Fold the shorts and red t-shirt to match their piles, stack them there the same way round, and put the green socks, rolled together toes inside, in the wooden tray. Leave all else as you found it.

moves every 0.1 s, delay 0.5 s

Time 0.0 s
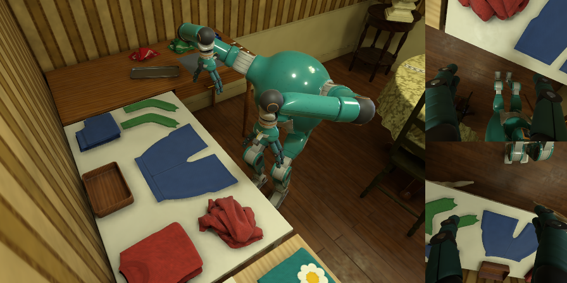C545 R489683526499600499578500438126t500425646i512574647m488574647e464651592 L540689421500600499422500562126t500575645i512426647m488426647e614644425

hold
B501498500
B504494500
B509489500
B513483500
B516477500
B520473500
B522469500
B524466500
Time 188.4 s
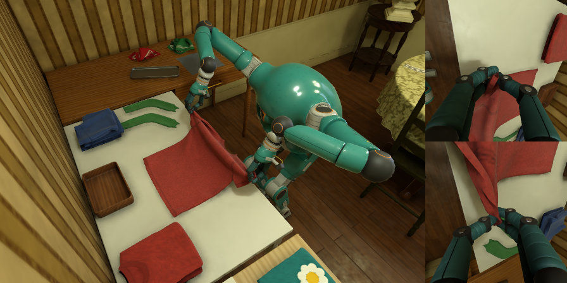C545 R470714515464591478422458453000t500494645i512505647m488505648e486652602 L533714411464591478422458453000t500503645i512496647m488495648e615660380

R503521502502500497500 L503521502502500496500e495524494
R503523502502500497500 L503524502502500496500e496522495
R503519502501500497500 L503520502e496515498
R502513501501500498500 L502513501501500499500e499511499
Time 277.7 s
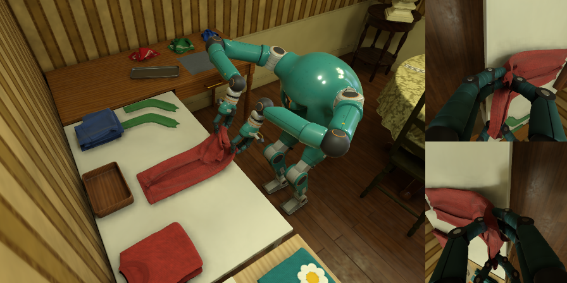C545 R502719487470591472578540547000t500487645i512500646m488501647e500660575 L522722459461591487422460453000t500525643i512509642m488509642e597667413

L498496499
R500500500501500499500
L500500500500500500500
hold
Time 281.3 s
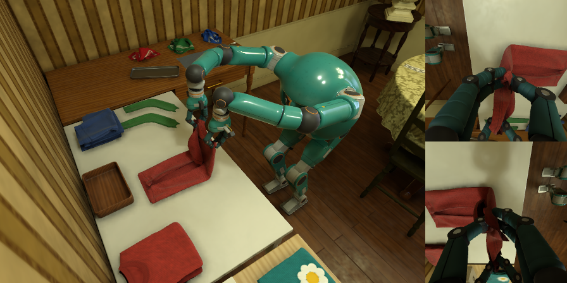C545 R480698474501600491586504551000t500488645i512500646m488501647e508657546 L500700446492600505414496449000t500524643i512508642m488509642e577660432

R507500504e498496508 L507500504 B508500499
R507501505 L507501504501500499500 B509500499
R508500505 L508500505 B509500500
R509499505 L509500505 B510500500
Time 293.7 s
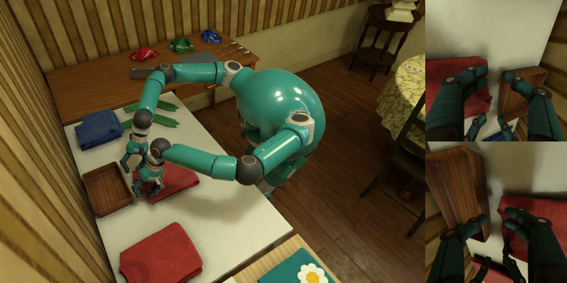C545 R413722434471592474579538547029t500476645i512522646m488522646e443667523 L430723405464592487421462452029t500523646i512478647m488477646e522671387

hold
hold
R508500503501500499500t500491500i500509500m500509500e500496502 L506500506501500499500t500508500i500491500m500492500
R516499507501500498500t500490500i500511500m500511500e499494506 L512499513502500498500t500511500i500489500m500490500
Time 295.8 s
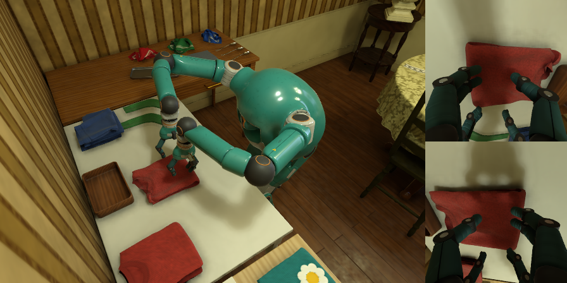C545 R453722455492599487585513551050t500466646i512533646m488533646e441661536 L467723431485599499415487449050t500534646i512467647m488467646e531667381

hold
L500500500
R500503500 L500503500
R500506499 L500506500
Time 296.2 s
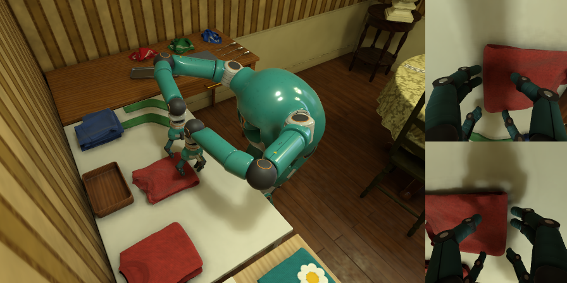C545 R458726458494599488586511551050t500466646i512533646m488533646e441662537 L472727434487599500415489449050t500534646i512467647m488467646e532668380

R501509499 L501509500
R501510499 L502510499
R501511499 L502511499
R501511499 L501511499
R501511500500500501500 L501511500499500501500
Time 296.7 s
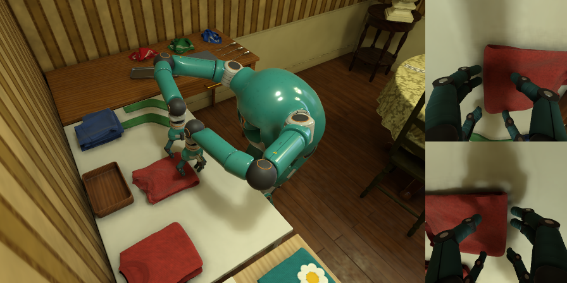C545 R458727458494599488585511551050t500466646i512533646m488533646e441663536 L472728434487599500415489449050t500534646i512467647m488467646e532669380

R501511500e500501498 L501511500
R500509499 L501509500
R500506499499500500500 L501507500
hold
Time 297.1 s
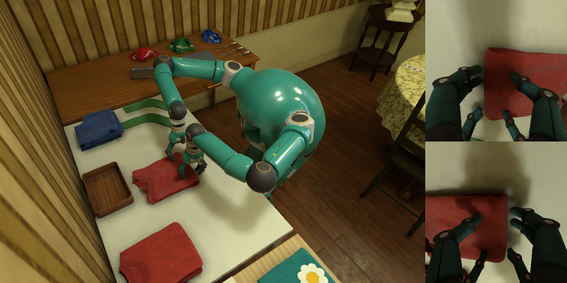C545 R458732457494599488585511551050t500466646i512533646m488533646e440665535 L473733434487599500415489449050t500534646i512467647m488467646e532671379

hold
Ri500501501 L500502499t500499500
hold
hold
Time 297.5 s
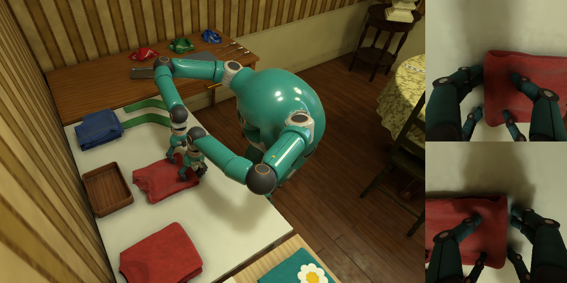C545 R458735457493599488585512551050t500466646i512533646m488533646e440666535 L473736434486599500415488449050t500535646i512467646m488467646e532673379

Li500499501
hold
Ri500502501 Lt500499499
Li500498501
hold
Lt500499500
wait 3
R499503499t500504500i500497501m500496500 L499502499t500496500i500503500m500504500
R498503499t500505500i500496500 L498502498i500505500
R497503498t500505500i500495500m500495500 L497503498t500496500m500505500
R496503498t500505500i500495500m500495500 L497502498t500496500i500505500m500505500
R497502498t500505500i500495500m500495500 L498502498t500496500i500505500
R497502498t500505500m500496500 L498502498t500496500m500504500
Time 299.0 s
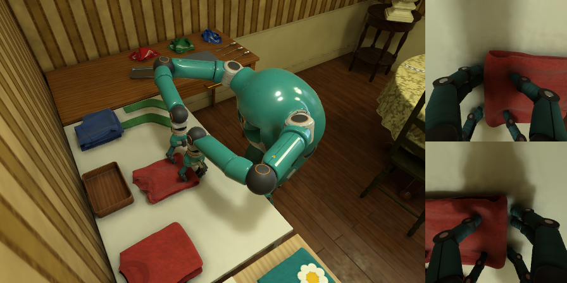C545 R458735457493599488585512551050t500466646i512533646m488533646e440666535 L473736434486599500415488449049t500534645i512468646m488467646e532673379

R497502498t500505500i500495500m500496500 L497502498t500496500i500504500m500504500
Rt500505500m500496500 L497502498t500496500i500504500m500504500
R498502499t500505500i500496500m500496500 L497501498t500496500i500504500m500504500
R498502499t500505500i500496500m500496500 L497501498t500496500i500504500m500504500
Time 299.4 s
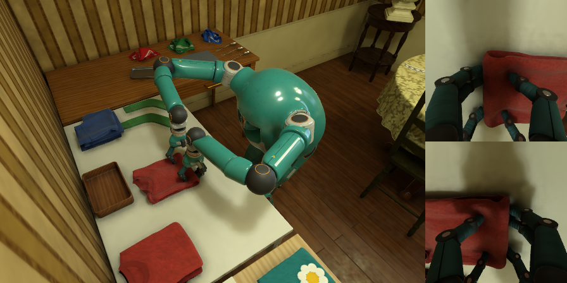C545 R457735457494599488585512551040t500471646i512529646m488528646e440666535 L472737433486599500415488449040t500529645i512472646m488473646e532673379

R497502498t500505500i500496500m500496500 L498501498t500496500i500504500m500504500
Rt500505500i500496500m500495500 L498502498t500496500i500504500m500505500
R498502499t500505500i500495500 L498502498t500496500i500504500m500505500
R498502499t500505500i500495500m500495500 L497501498t500496500i500505500m500505500
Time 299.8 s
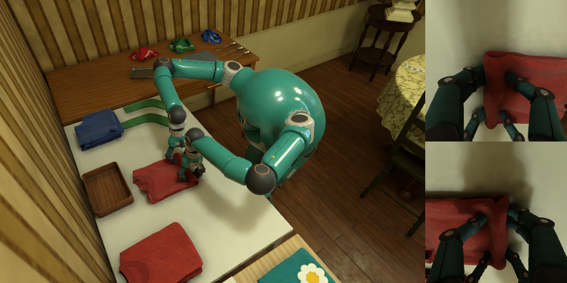C545 R456736456493599487585512551031t500476646i512524646m488523646e440666534 L471737433486599500415488449032t500525645i512476646m488477646e532673379

R498503498t500506500i500495500m500495500 L497501498t500496501i500505500m500506500
R497503498t500501500i500494500m500494500 L497502498t500496501i500505500m500506500
R497503499i500494500m500494500 L497502498t500495500i500506500m500507499
R498503499i500494500m500494500 L498502498t500494500i500506500m500507499
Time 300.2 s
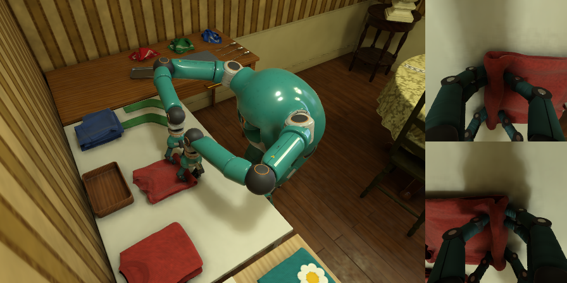C545 R455735455493599487585513551023t500480646i512521647m488520647e440666534 L470737432486599500415488449024t500521645i512480647m488480647e531673379

Rt500499500i500494499m500493499 L499502498t500494499i500506499m500507499
Ri500493499m500493499 Lt500499499i500507499
Ri500493499m500493499 L499503499t500500499i500507499m500507499
Rm500493499 Li500507499m500507499
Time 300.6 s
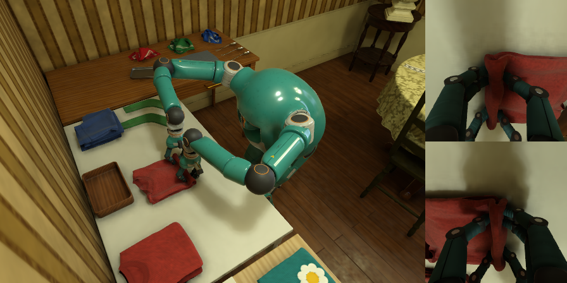C545 R454735455493599487585513551015t500484646i512517647m488516647e440667534 L469736432486599499415487449017t500518646i512483647m488484647e531673380

Ri500494499m500493499 Lt500499500i500507499m500507499
Ri500494499m500493499 Lt500499500i500507499m500508499
Ri500493499m500493499 Li500507499m500505499
Ri500493499m500492499 Li500508499m500502499
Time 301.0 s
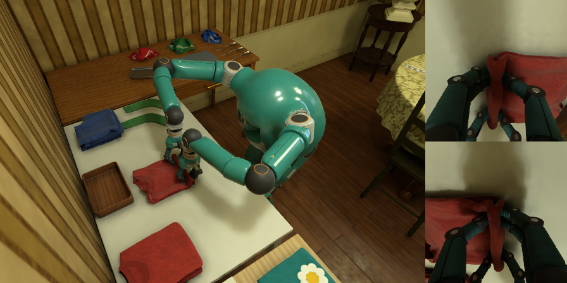C545 R454735455493599487585512551011t500483646i512511647m488511647e440667534 L469736431486599500415487449012t500516646i512487647m488488648e531673380

Ri500493499m500497499 Li500508498
Rt500506498i500495498m500494497 Lt500494498i500506497m500507497
Rt500518493i500486493m500485492 Lt500482493i500514493m500516493
Rt500528486i500479487m500477487 Lt500472486i500522488m500524488
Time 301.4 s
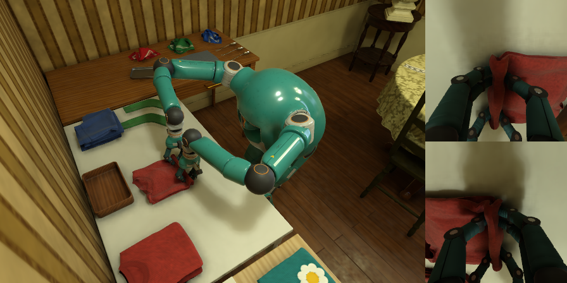C545 R454735455493599487585512551009t500481646i512508647m488507648e440667534 L469736431486599500415487449011t500519646i512490648m488492648e531673380

R499503500t500531483i500476485m500474485 Lt500468483i500525486m500526486
Ri500477487
hold
hold
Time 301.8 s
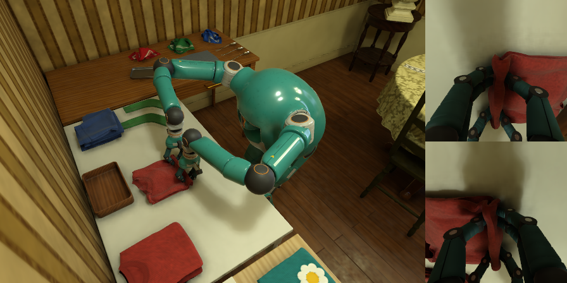C545 R454735455493599487585513551008t500481646i512506648m488506648e440667534 L469736431486599500415487449010t500519646i512493648m488492648e531673380

Rm500476486
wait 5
R500495501 L500495499
R499487500 L499486499500500500500
R498478499500500501500 L498478498
R497473498e501493502 L497472498e502484502
R496471498e504484501 L496470498500500501500e501483502
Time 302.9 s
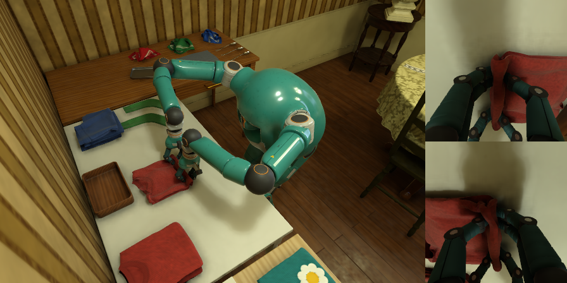C545 R454735454493599487585513551003t500484645i512504646m488504647e440667534 L468736431486599500415487449007t500517645i512493647m488494647e531673380

R495471498500500501500 L495470497499500501500e501484503
R495470497499500502500 L494471496499500501500
R495471497499500502500 L494471496499500502500
R493471496498500503500 L493471496498500503500
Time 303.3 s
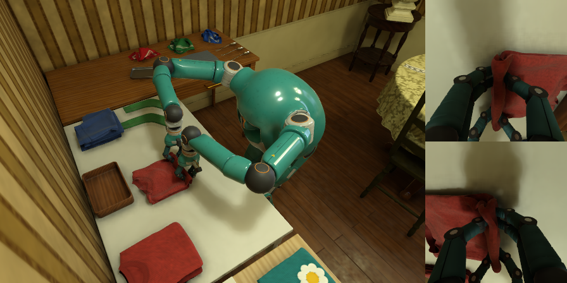C545 R453729454492599487585513551003t500484645i512504646m488504647e441664534 L468730431485599500415487449006t500517645i512493647m488495647e532669380

R492472495498500503500 L492472495498500503500
R491472494498500503500 L491472495498500503500
R491473493498500503500 L491472495498500503500
R490473494498500504500e506486497 L490472495498500504500
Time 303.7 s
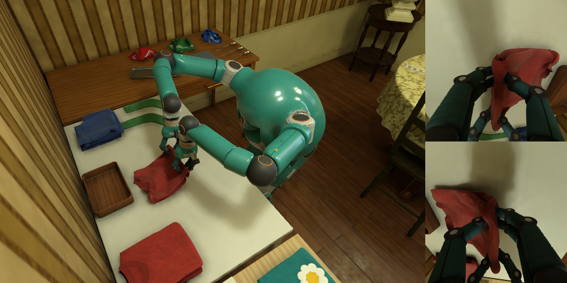C545 R451716453491599486585515551003t500484645i512504646m488503647e443657535 L466717429484599499415485449006t500517645i512493647m488495647e532663381

R490473494498500504500 L490473494498500504500
R490473494498500504500 L490473494498500503500
R490473494498500504500 L490473494498500503500
R490473494497500505500 L491473495497500505500
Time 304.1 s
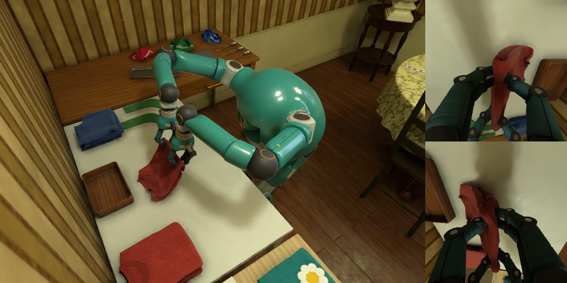C545 R448703451487598484584520550003t500484645i512503646m488503647e444652534 L462704427479598496416480450006t500517645i512494647m488495647e532658383

R491472494497500506500 L492473495496500506500
R491472494496500506500e506487499 L492472495496500507500e503485506
R492473495496500507500 L491472495496500507500
R491473496496500508500 L492473495495500507500
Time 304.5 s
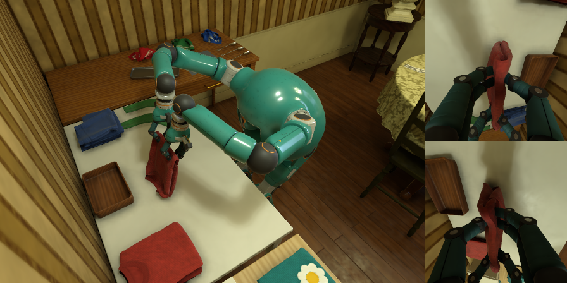C545 R444692448482596481583526550003t500483645i512503646m488503646e447647533 L457692425475597493417475450006t500518645i512494647m488495647e531653386

R492473495495500508500 L492474495495500507500
R494478496496500506500 L494478496496500507500
R495485497497500505500 L496484497497500505500
R497492498 L497491498498500503500
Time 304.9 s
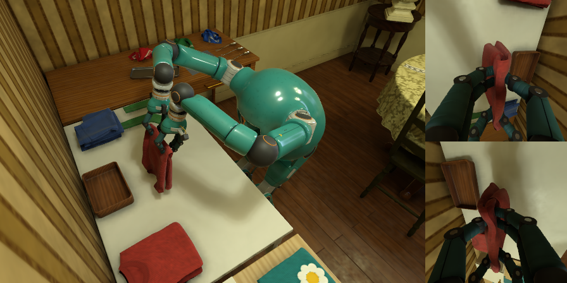C545 R439679446474594476581535548003t500483645i512503646m488503646e449642532 L454680422466593488420465452006t500518645i512494647m488495647e532647388

hold
hold
hold
hold
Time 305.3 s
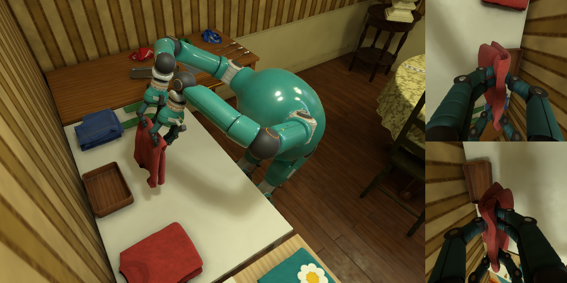C545 R436669444465589471577545546003t500483645i512503646m488503646e451640532 L450670420458589483424455454006t500518646i512494646m488496646e533644390

hold
hold
hold
hold
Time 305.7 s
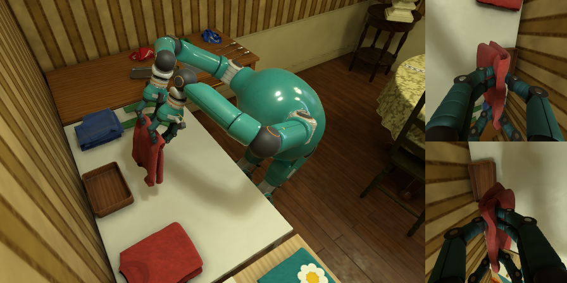C545 R436668444463588470576547545003t500483645i512503646m488503646e451639532 L450669420456588482424453455006t500518646i512495646m488496646e533643390

hold
hold
hold
hold
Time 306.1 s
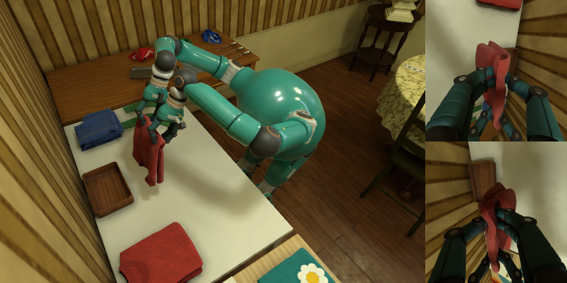C545 R436668444463588470576547545003t500483645i512503646m488503646e451639532 L450669420456588482424453455006t500518646i512495646m488496646e533643390

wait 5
B502504503
B506510507
B510517512
B513523516
B515527519
